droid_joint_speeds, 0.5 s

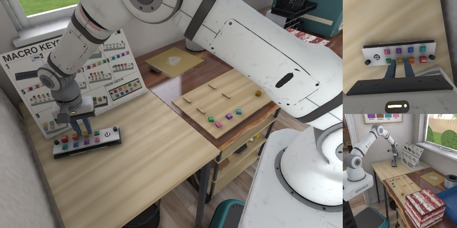R joints -9 54 78 0 47 -126, 700 107 52, 1 0 -100, 70 71 1, 22. Torso joints 483. Base. Camera 202 366 577, 37 -61 -70, -87 -49 -4

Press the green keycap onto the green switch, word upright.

[0.01, -0.07, 0.06, 0.00, 0.02, 0.01, 0.75, 0.000, 0.000, 0.000, 0.000]
